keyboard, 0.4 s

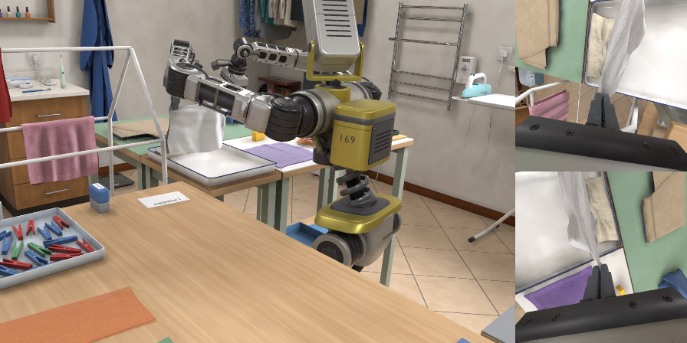R -100 334 1797, -26 93 27, -54 -38 75, 2. L -274 335 1671, -17 93 33, 54 37 -75, 2. Base. Camera 549, 1 32 95, 100 -4 0

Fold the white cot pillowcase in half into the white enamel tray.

R> x1 L> x1
